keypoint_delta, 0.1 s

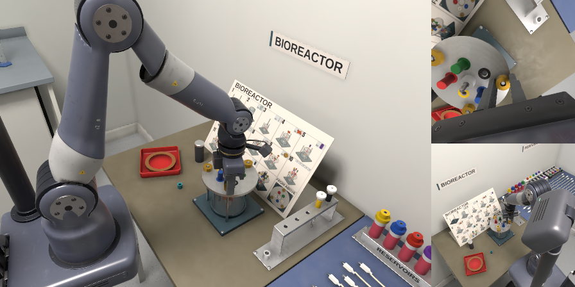R 49 612 618, 0 100 0, 14 0 -99, 26. Base. Camera 772, 1 60 80, 100 -2 0

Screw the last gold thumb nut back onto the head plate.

R499503500513500475487500527 B500500500
